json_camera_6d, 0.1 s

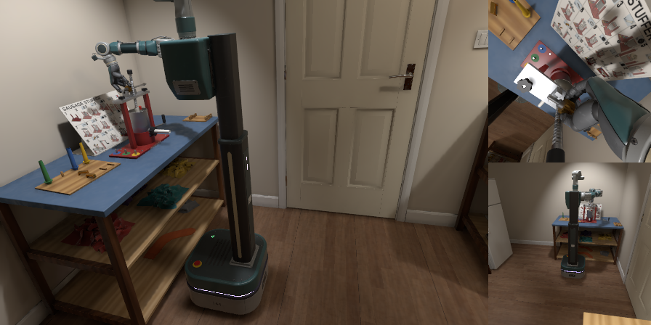R -625 -402 1569, 82 56 7, -52 70 49, 24, tips 16 28 124, 25 67 125, 8 68 125, -10 43 56, -22 41 51. Base. Camera 1349, -7 -90 -43
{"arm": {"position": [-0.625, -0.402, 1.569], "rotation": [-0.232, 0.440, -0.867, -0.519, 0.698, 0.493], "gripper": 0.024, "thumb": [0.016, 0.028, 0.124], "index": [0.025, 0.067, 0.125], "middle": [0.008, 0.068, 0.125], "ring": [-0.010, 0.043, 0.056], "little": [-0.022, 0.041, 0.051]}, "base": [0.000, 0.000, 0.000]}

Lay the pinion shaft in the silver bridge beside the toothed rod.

{"arm": {"position": [-0.623, -0.402, 1.569], "rotation": [-0.244, 0.463, -0.852, -0.506, 0.689, 0.519], "gripper": 0.009, "thumb": [0.020, 0.064, 0.108], "index": [0.022, 0.047, 0.118], "middle": [0.006, 0.047, 0.115], "ring": [-0.010, 0.043, 0.056], "little": [-0.021, 0.041, 0.051]}, "base": [0.000, 0.000, 0.000]}
